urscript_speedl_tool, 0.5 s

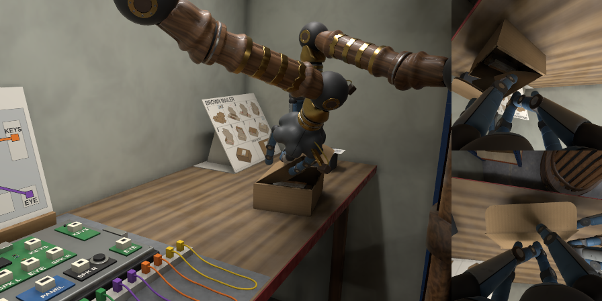R 243 211 1113, 0 100 0, -93 0 -36, 0, tips 0 26 161, 36 7 191, -1 34 189, -32 4 190. L 153 263 1004, -23 73 64, -38 54 -75, 0, tips 0 -26 160, 35 -8 190, -1 -34 188, -32 -4 190. Base. Camera 401, 0 22 98, 100 -1 0

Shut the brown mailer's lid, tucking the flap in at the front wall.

speedl(in_tool([0.000, 0.000, 0.000, 0.00, 0.00, 0.00]), a=5) # right
rq_move(255) # right
set_thumb([0.000, -0.001, 0.003]) # right
set_index([-0.003, -0.004, -0.003]) # right
set_middle([0.000, 0.002, 0.002]) # right
set_ring([0.000, 0.000, 0.000]) # right
speedl(in_tool([0.000, 0.000, 0.000, 0.00, 0.00, 0.00]), a=5) # left
rq_move(255) # left
set_thumb([0.000, -0.002, 0.001]) # left
set_index([-0.005, 0.003, 0.001]) # left
set_middle([-0.001, 0.003, 0.000]) # left
set_ring([0.000, 0.000, 0.000]) # left
set_base([0.000, 0.000, 0.000])
